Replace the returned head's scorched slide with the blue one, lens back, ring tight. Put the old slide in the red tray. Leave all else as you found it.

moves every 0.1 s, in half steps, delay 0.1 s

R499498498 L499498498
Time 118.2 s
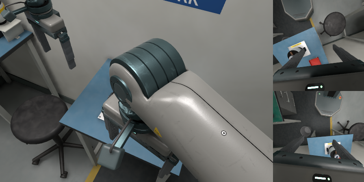C553 R506613284500600500420500560128e553555214 L435626374500600500420500560128e352571355

B503500500
B512500500
B524500500
B535500500
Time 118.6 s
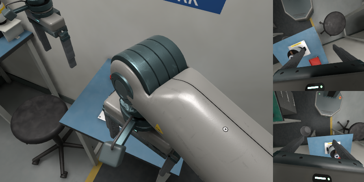C553 R507612286500600501420500560128e554555216 L436626376500600500420500560128e354571357

B543500500
R503502501 B546500500
B546500500
B541500500
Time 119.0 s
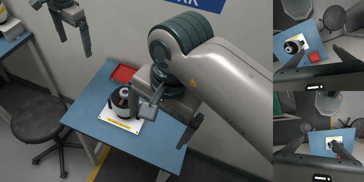C553 R519613302500600500420500560128e564556230 L448627392500600499420500560128e364571371

B534500500
B523500500
B512500500
hold
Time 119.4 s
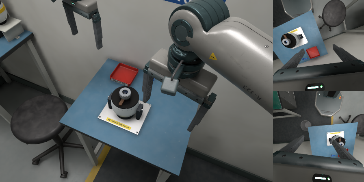C553 R526613312500600500420500560128e573555241 L456627402500600500420500560128e372571382

hold
hold
hold
hold
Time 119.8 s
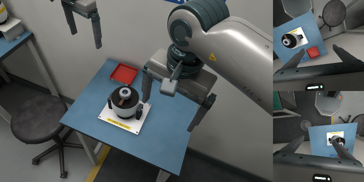C553 R526612311500600500420500560128e574555242 L455626401500600500420500560128e373571383

hold
hold
hold
hold
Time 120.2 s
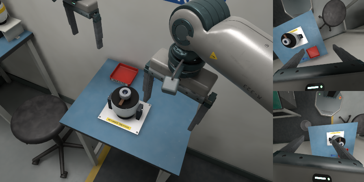C553 R526613312500600500420500560128e574555242 L455627402500600500420500560128e373571383

hold
hold
R518500483 L512502484500508500500
R534498470 L525508470500514500500
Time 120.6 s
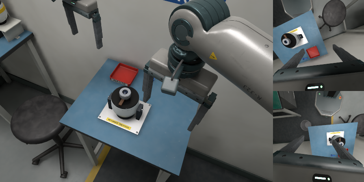C553 R526613312500600500420500560128e574555242 L455626402500600500420500560128e373571383

R534498470 L544514451500520500500
L558518436500522500460
L575524420500522500460
L583532411500522500460e579500502
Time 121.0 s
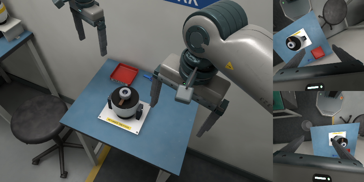C553 R531613308500600500420500560128e576557237 L463629394500600500427500569107e378572384

R499498498 L591536400500522500476e591502500
L595538395500522500500e598502496
L595542395499522498500e602512494
L593550399499522498500e604518491
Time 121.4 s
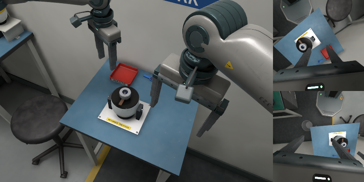C553 R531613308500600500420500560128e576557237 L479636377499600500437500578068e393572384

L582560412499522498500
L567566427499522498500
L544568451499518498500
L521560472499514498500
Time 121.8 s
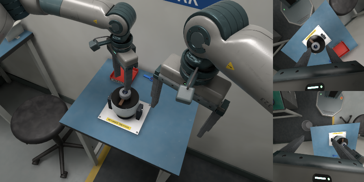C553 R531613307500600500420500560128e576557237 L494647362500600500448500586068e409575382

L507540487
L500520496500504500500
hold
hold
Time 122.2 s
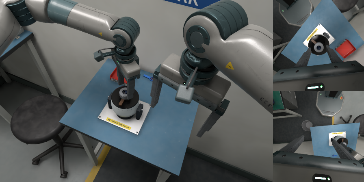C553 R531613308500600500420500560128e576557237 L495654360500600500452500588068e414580382

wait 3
L497496499
R496496497 L495494498
hold
hold
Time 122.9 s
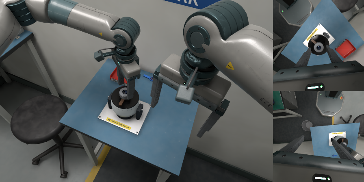C553 R531613308500600500420500560128e576557237 L495653360500600500453500588068e414580382

R497498499
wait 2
L497512499
L497526499
L497534499
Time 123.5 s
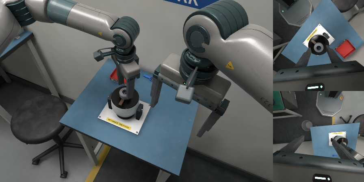C553 R531612308500600500420500560128e576557237 L495653360500600500453500588068e413580382

L497532499
L497524499
L497514499500500500460
L499506498502500499460
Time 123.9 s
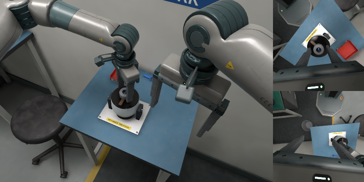C553 R531612308500600500420500560128e576557237 L495659360500600500453500588068e414584383

L499500498502500499460
L499500498500500500490
L499500498500492500490
L499500498500454500490e502494499
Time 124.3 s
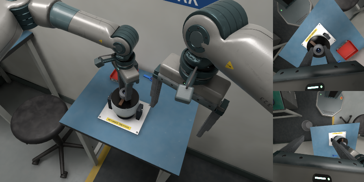C553 R531612308500600500420500560128e576557237 L495660360500600500452500588045e414584383

L499500498500408500500
L499500498500374500500
L499500498500362500500e501486497
L499500498502360499500
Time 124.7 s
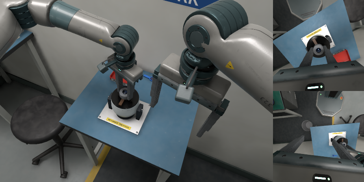C553 R531612307500600500420500560128e576557237 L495660360500600500420500560045e414583383

R497498499 L499500498502360499500
L499500498500360500500e503484496
L499500498500360500500
L499500498500360500500
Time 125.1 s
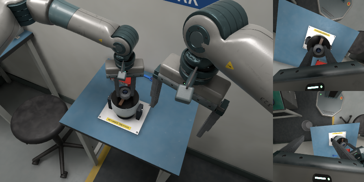C553 R531612308500600500420500560128e576557237 L495660360500600500402500480045e414580382

L499500498500360500500
L499500498500360500500e506482494
L497500499500360500500
L498500496500360500500
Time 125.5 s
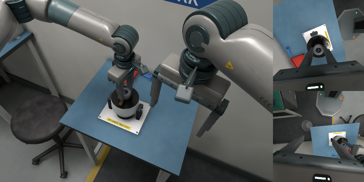C553 R531612308500600500420500560128e576557237 L495660360500600500450500413045e414576381

L498500496500360500500
L498500496500360500500e507478492
L498500496500360500500
L498500496500360500500
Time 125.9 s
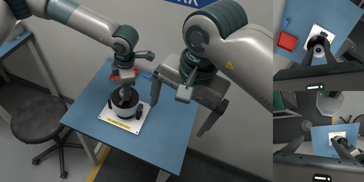C553 R531612308500600500420500560128e576557237 L495660360500600500532500405045e415572380

L498500496500360500500
L498500496500362500500e512476489
L498500496500362500500
L500500496500360500500
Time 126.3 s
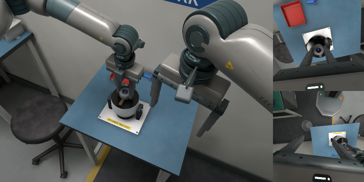C553 R531612308500600500420500560128e576557237 L495660360500600500592500461045e416568379

L500500496500358500500
L500500496500364500500e512470484
L500500496500404500500
L500500496500450500500
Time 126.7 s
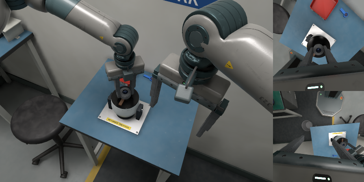C553 R531612308500600500420500560128e576557237 L495660360500600500590500543045e417563376

hold
L500500496500496500500
hold
hold
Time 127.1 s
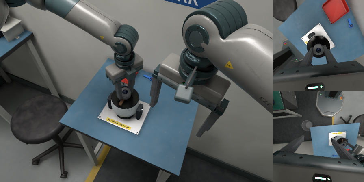C553 R531612308500600500420500560128e576557237 L495660360500600500578500562045e417560375

L500500496500550500512
L500500496500598500500
L499500498500634500500
L497498499500642500500
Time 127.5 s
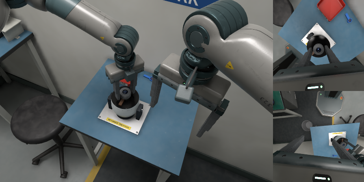C553 R531612307500600500420500560128e576557237 L495660360500600500591500542057e417562376

L497498499500644500500e498534513
L497498499500644500500
L499498498499644498500
L497498499500644500500e497532511
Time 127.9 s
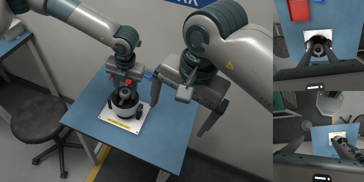C553 R531612308500600500420500560128e576557237 L495660360500600500591500458057e416568378

L497498499500644500500
L497498499500644500500e499524507
L497500499500644500500
L499498498500644500500
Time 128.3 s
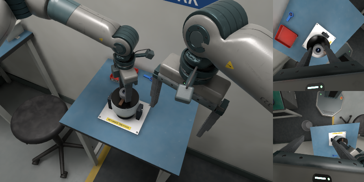C553 R531612308500600500420500560128e576557237 L495660360500600500526500403057e415573380

L499500498500642500500
L498498501500640500500e500522504
L497498499500638500500
L497498499500636500500
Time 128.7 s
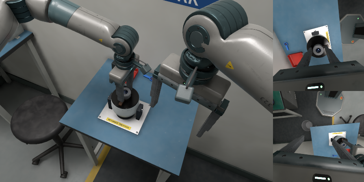C553 R531612308500600500420500560128e576557237 L495660360500600500444500417057e414577382

L499498498500636500500e502520504
L499498498500638500500
L499498498500638500500
L497500499500638500500e504518503
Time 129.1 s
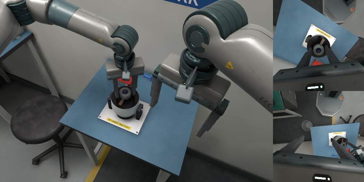C553 R531612308500600500420500560128e576557237 L495660360500600500401500486057e414580382

L497498499500636500500
L497498499500636500500
L497498499500636500500
L497498499500638500500e507516501
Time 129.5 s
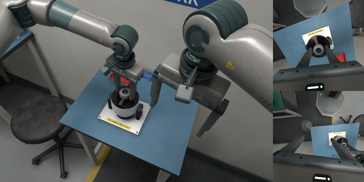C553 R531612308500600500420500560128e576557237 L495660360500600500423500564057e413583383

L497498499500596500460
L499498498500510500460
L499498498500426500460
L499498498500380500490e507488496
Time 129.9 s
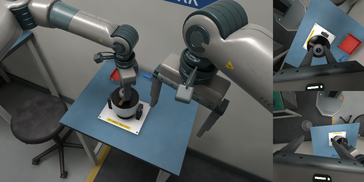C553 R531612308500600500420500560128e576557237 L495660360500600499470501595045e413584383

L499498498500364500490
L499498498500362500490
L499498498500362500500
L497498499500364500500e503486496
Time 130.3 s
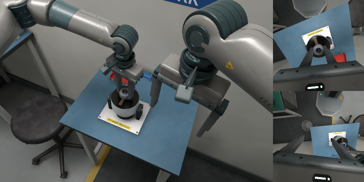C553 R531612308500600500420500560128e576557237 L495660360500600500412500548045e413582383

L497498499500364500500
L497498499500362500500
L497498499500362500500e504482495
L497498499500362500500
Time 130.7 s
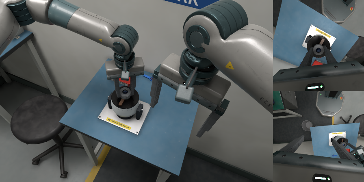C553 R531612308500600500420500560128e576557237 L495660360500600500405500468045e413579382

L497498499500362500500
L497498499500360500500
L497498499500358500500e508482493
L496498497500358500500
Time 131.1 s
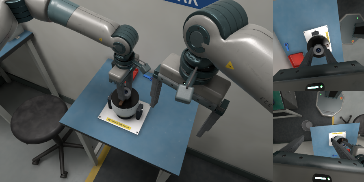C553 R531612308500600500420500560128e576557237 L495660360500600500461500408045e414576381

L496498497500356500500
L496498497500356500500e509476491
L496498497500356500500
L496498497500356500500
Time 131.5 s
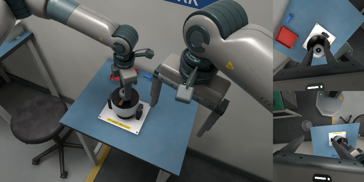C553 R531612308500600500420500560128e576557237 L495660360500600500545500410045e414572380

L496498497500356500500e512476489
L496498497498356501500
L496498497498356501500
L498498496500356500500e513472486
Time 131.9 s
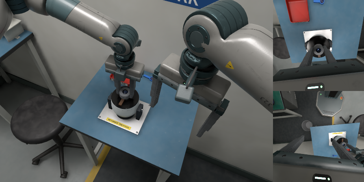C553 R531612308500600500420500560128e576557237 L495660360500600500597500476045e415567378

L498498496500358500500
L498498496500396500500
L498498496500442500500
hold
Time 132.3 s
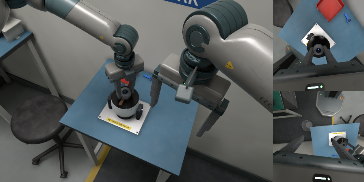C553 R531612308500600500420500560128e576557237 L495660360500600500584500555045e417562376

hold
hold
L498498496500550500512
L498498496498598501500
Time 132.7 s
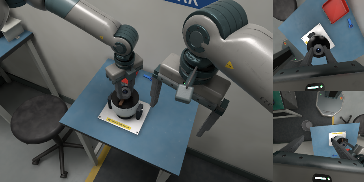C553 R531612308500600500420500560128e576557237 L495660360500600500578500562045e417561376

L497498499500634500500e496534514
L498500501500642500500
L498498501500644500500
L497498499500644500500
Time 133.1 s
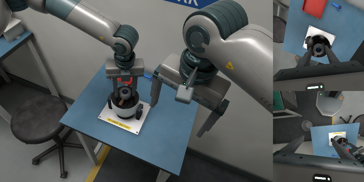C553 R531612308500600500420500560128e576557237 L495660360500600500600500500057e416565378

L499498498500644500500e499530510
L499500498500644500500
L499498498500644500500
L499498498500644500500e498526508
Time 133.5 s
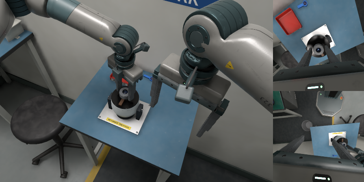C553 R531612308500600500420500560128e576557237 L495660360500600500564501424057e415571380

L497498499500644500500
L497498499500644500500
L497500499498642501500e497522506
L497498499500640500500
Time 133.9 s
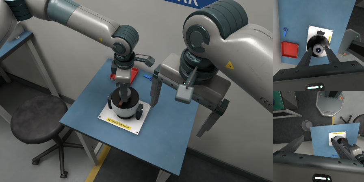C553 R531612308500600500420500560128e576557237 L495660360500600501483500401057e414575381

L499498498500638500500
L499498498500638500500
L499498498500636500500
L499498498500636500500e502520504
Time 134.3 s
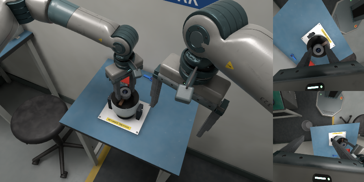C553 R531612308500600500420500560128e576557237 L495660360500600500415500447057e414578382

L497500499500636500500
L497498499500638500500
L499498498500638500500e505518502
L499498498500638500500
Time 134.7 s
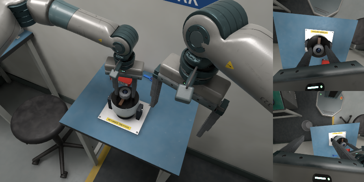C553 R531612308500600500420500560128e576557237 L495660360500600500404500527057e413582383

L499498498500636500500
L497498499500636500500e501512502
L497498499500596500460
L497498499500510500460
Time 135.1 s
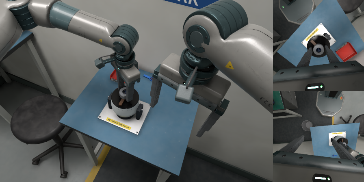C553 R531612308500600500420500560128e576557237 L495660360500600500455500589057e413584383

L499498498500426500460
L499498498500378500490
L499498498500366500490e507488496
L499498498500364500490
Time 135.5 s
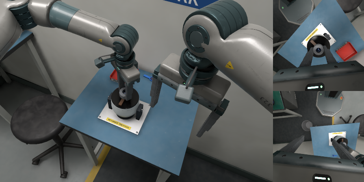C553 R531612308500600500420500560128e576557237 L495660360500600500439500579045e413584383

L499498498500362500500
L497498499500362500500e503484496
L497498499500362500500
L497498499500362500500
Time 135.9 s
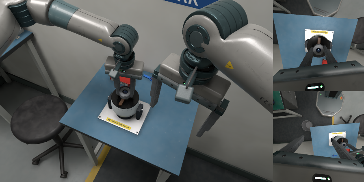C553 R531612308500600500420500560128e576557237 L495660360500600500400501509045e413581383

L497498499500362500500
L497498499500364500500e506482494
L497498499500364500500
L497498499500362500500
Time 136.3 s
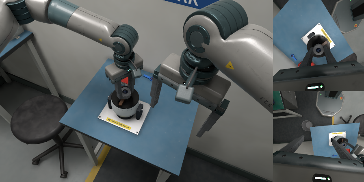C553 R531612308500600500420500560128e576557237 L495660360500600500427500432045e414578382

L497498499500358500500
L496498497500356500500e510482492
L496498497500356500500
L496498497500356500500e509474491
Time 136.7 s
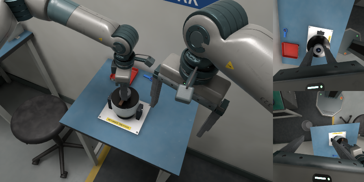C553 R531612308500600500420500560128e576557237 L495659360500600500502500400045e414574381

L496498497500356500500
L496498497500356500500
L496498497500356500500e506474490
L496498497500356500500
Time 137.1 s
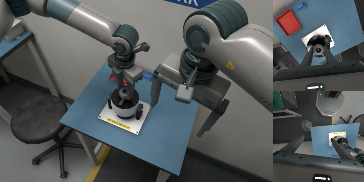C553 R531612308500600500420500560128e576557237 L495659360500600500578500437045e415570379

L498498496500356500500
L498498496500356500500
L498498496500358500500e510470485
L498498496500394500500
